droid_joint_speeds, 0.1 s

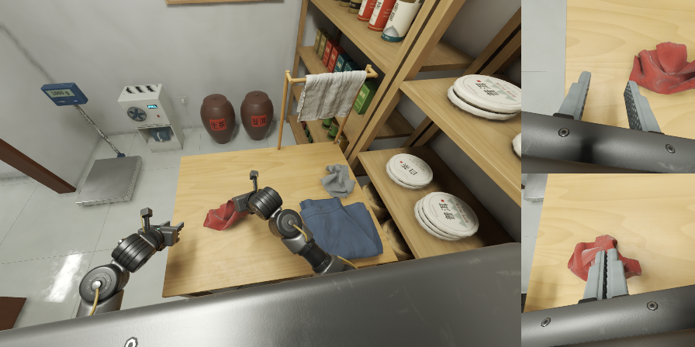R joints 5 0 -36 108 -1 -71 23, 479 12 976, 55 36 -76, 32 -93 -21, 2. L joints -15 16 2 122 -38 -59 37, 421 265 946, 63 -14 -77, -21 -98 0, 41. Torso joints 939. Base. Head -9 54. Camera 122 -11 1625, 58 -9 -81, -15 -99 0

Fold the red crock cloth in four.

[-0.12, 0.06, 0.22, -0.10, -0.05, -0.04, 0.02, 1.00, 0.01, 0.00, 0.00, -0.01, 0.00, -0.01, 0.00, 0.62, 0.000, 0.000, 0.000, 0.00, 0.00, 0.00]
